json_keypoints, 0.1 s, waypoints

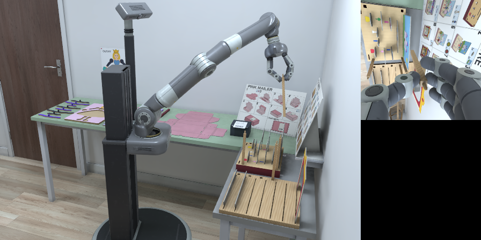R 737 75 472, 28 -22 -93, 93 -18 32, 6, tips 0 -13 176, 30 8 177, 0 17 179, -30 27 178. Base. Camera 380 -1638 858, -9 93 -35, 100 9 0
{"arm": {"points": [703.1, 101.7, 583.7, 724.9, 77.8, 467.4, 749.5, 73.1, 475.9], "thumb": [0.0, -12.9, 175.6], "index": [30.3, 7.7, 176.6], "middle": [0.0, 16.9, 179.1], "ring": [-30.3, 26.8, 178.1]}, "base": [0.0, 0.0, 0.000]}

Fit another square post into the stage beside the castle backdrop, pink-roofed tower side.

{"arm": {"points": [717.1, 176.9, 559.7, 744.4, 150.3, 445.5, 762.8, 146.9, 452.5], "thumb": [0.0, -2.6, 171.5], "index": [30.3, 7.8, 176.6], "middle": [0.0, 2.4, 173.9], "ring": [-30.3, 27.1, 178.2]}}
